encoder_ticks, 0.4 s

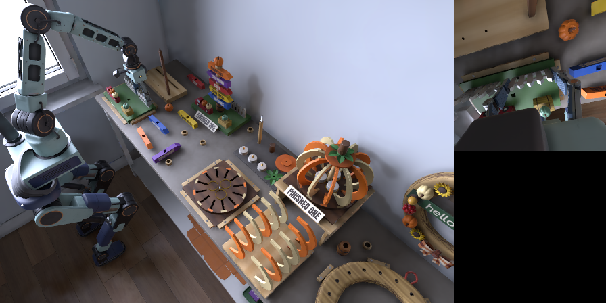R joints -31 28 -28 108 18 48 -6, 488 70 57, 0 0 -100, -1 -100 0, 100. Torso joints 221. Base. Camera 90 -1091 1053, 39 49 -78, 77 -64 -1
1691,2371,1725,3280,2253,2589,1979,100,221,0,0,2048

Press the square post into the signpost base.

1691,2371,1725,3280,2253,2589,1979,115,221,0,0,2048
